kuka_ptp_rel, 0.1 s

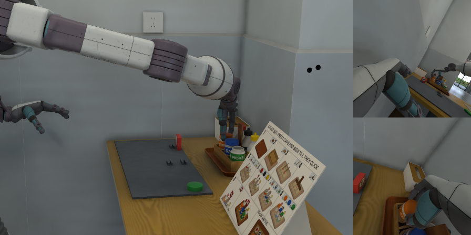R joints 87 48 -90 66 93 -35 -14, 867 -363 99, 1 0 -100, 89 46 1, 43, tips 21 24 153, 35 86 154, 9 89 154. L joints -27 32 -6 133 84 -8 -3, 371 115 134, 35 -85 -38, -92 -25 -29, 119, tips 21 14 152, 30 -130 154, 6 -130 154. Torso joints 532. Base. Camera -662 -1641 672, 68 69 -25, 72 -70 2

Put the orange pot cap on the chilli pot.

R: PTP_REL {A1 0.05, A2 0.05, A3 -0.02, A4 0.13, A5 -0.11, A6 -0.02, A7 0.15}
R: GRIP(29.1)
R: SET_thumb({thumb_x -1.5, thumb_y -16.5, thumb_z 4.0})
R: SET_index({index_x 1.0, index_y 7.1, index_z 1.5})
R: SET_middle({middle_x 0.5, middle_y 7.1, middle_z 2.1})
L: PTP_REL {A1 -0.04, A2 0.19, A3 -0.08, A4 0.00, A5 0.38, A6 0.21, A7 -0.30}
